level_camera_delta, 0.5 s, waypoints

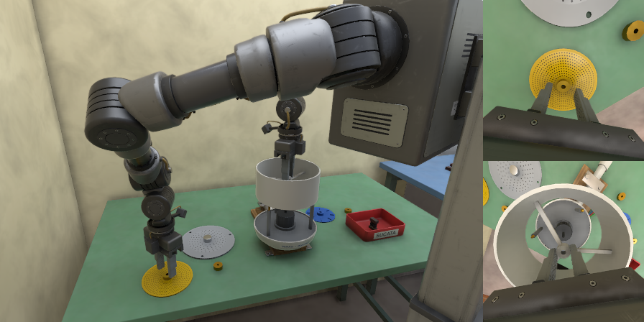R 138 352 818, 0 100 0, 50 0 87, 25. L -211 561 657, 0 100 -1, 77 -1 -64, 42. Base. Camera 596, 0 35 94, 100 0 0

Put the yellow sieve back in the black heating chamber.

R501538500500500500475 L501513501500500500500 B500500500
